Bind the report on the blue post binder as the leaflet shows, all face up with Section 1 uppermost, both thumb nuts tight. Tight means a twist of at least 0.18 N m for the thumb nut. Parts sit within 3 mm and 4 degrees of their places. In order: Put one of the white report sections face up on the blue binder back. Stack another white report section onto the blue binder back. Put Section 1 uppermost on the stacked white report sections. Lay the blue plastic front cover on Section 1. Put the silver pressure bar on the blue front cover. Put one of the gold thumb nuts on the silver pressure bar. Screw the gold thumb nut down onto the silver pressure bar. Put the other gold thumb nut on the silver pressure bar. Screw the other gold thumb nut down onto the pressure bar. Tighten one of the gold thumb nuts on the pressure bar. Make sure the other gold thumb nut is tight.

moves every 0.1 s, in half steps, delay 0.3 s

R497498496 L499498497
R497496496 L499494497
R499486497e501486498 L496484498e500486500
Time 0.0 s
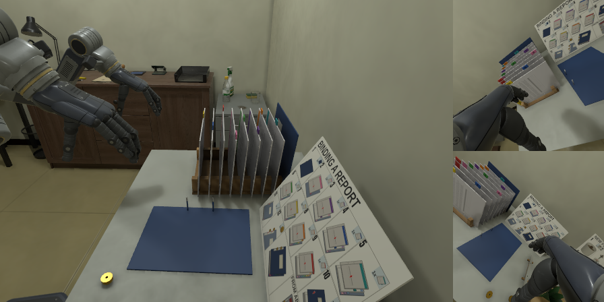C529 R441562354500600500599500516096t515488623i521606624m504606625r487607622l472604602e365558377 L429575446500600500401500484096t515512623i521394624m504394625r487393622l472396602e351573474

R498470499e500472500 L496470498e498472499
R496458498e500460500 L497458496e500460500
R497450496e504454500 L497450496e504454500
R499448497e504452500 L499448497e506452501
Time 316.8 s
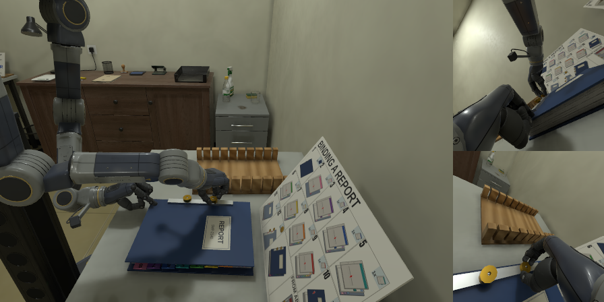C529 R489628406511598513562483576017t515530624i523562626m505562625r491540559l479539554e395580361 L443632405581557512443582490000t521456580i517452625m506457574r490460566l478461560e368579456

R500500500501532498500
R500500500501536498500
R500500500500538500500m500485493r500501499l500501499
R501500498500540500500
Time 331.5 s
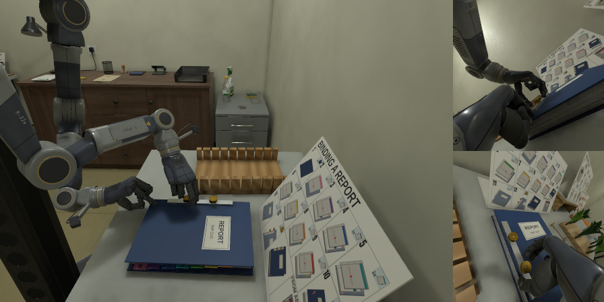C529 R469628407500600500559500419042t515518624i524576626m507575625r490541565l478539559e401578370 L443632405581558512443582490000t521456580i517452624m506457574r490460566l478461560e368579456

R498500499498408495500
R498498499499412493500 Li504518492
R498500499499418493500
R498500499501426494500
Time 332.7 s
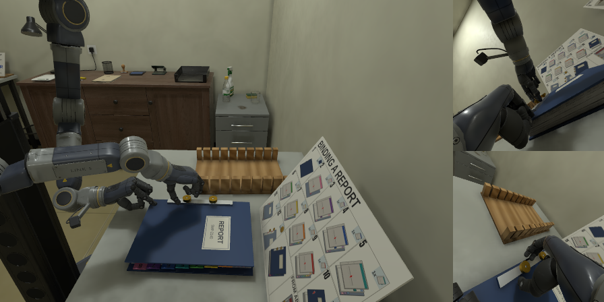C529 R469627406508599507573489567042t515518624i524575626m507575625r490540566l479539560e376580358 L443632405581557512443582490000t521456580i517452625m506457574r490460566l478461560e368579456

R503500499505426498500t501504499i500497499
R503502499504440500500t501512497i499493498m499494498r500500498l500500498
R501504498502460501500t500502500i500498500m500498500r500499500l500499500
R500502500500478500500t500506499i500497500m500496499r500500499l500500499
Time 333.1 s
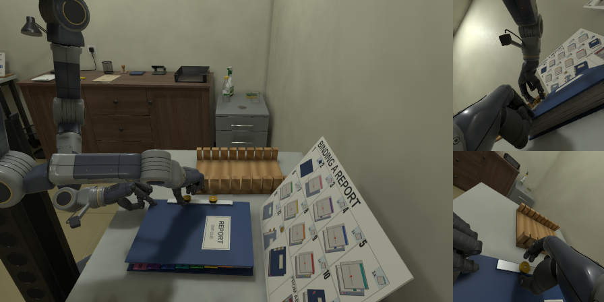C529 R469627407504599515523484596032t515523624i524570626m507570625r490540566l479539560e392580362 L443632405581557512443582490000t521456580i517452625m506457574r490460566l478461560e368579456

R499500502500490500500t501514496i499493498m500494498r500500497l500500498
Rt502524492i499488497m499489496l501500497 Li503516493
Ri499490497m499492497r500500497l501501497
Rt503523492i498488497m500491497r500500497
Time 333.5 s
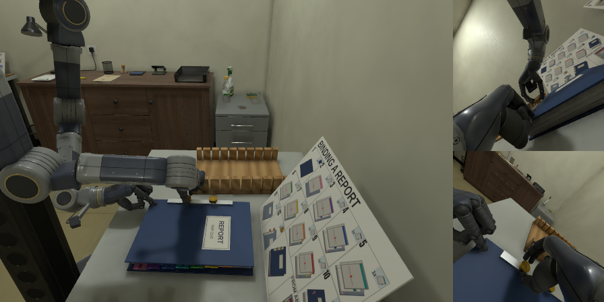C529 R469628406500599517497483598023t515528623i523566625m506566625r490540565l479539559e399579363 L443632405581557512443582490000t521456580i517452625m506457574r490460566l478461560e368579456

Rt503524492i498487496m500490497l500500498
Rr500500497l500500498
Rt503525491l500500498
Rr500501498l500501498
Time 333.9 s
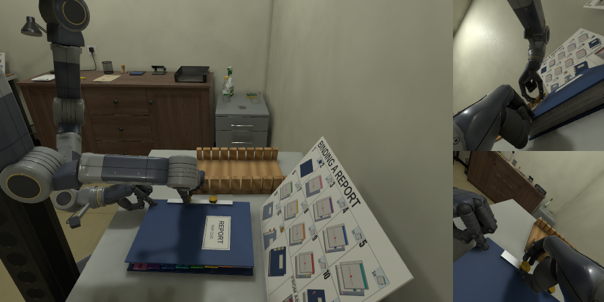C529 R469628406500598517496483598017t515530623i523564625m506562624r490540560l479540555e400579363 L443632405581557512443582490000t521456580i517452624m506457574r490460566l478461560e368579456

R499502502500508500500
R499502502500518500500 Li503515493
R499502502500528500500r499501499l500501499
R499502502500532500500
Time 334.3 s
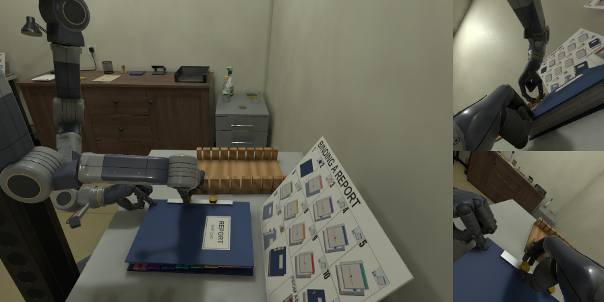C529 R469627406500598517496483598017t515530623i524563625m506562624r490540558l479540553e400579363 L443632405581557512443582490000t521456580i517452624m506457574r490460566l478461560e368579456

R499502502500534500500 Li503516493
R499502502500536500500r500501499 Li504517492
R499502502500536500500
R499502502500534500500
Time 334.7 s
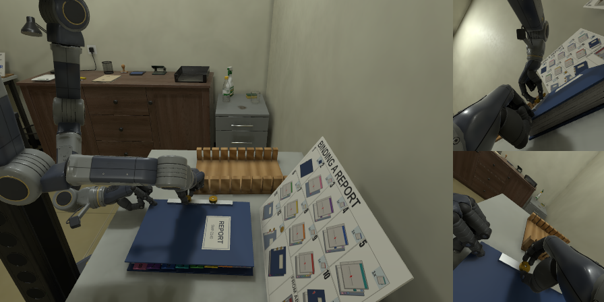C529 R469627406503598517517483597017t515530623i524563625m506562624r490541557l478541552e390580362 L443633405581557512443582490000t521456580i517451625m506457574r490460566l478461560e368579456

R499502502500534500500
R499502502500534500500 Li504518492
R499502502500534500500
R499502502500534500500 Li504517492
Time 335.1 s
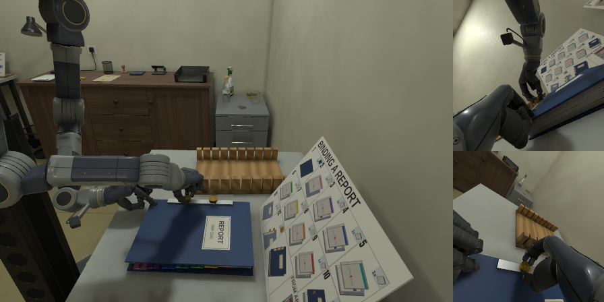C529 R469627406507598516539482590017t514530623i524563625m506562624r490542556l478541551e383580361 L443632405581557512443582490000t521456580i517452625m506457574r490460566l478461560e368579455

R499502502500534500500
R499504502500530500500
R501502503500522500500
Rt506525491r500501500l500500499 Li504517492
